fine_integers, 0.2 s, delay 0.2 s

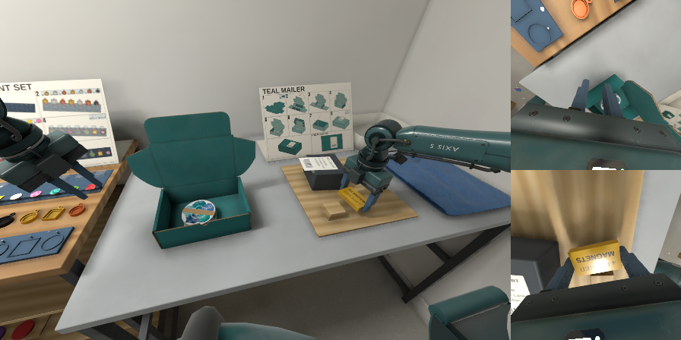R 437 -401 51, 1 -1 -100, -98 -17 -1, 79. L 500 277 174, 20 -18 -96, 70 -66 27, 26. Base. Camera 114 -19 460, 77 -18 -61, -22 -97 0
43714,-40105,5083,-24068,20185,-149,7891,49986,27725,17361,26528,11418,1590,2553,0,0,0

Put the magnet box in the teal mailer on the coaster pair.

43760,-39913,6738,-24070,20200,-134,6723,49974,27744,17352,26528,11417,1592,2553,1,15,5
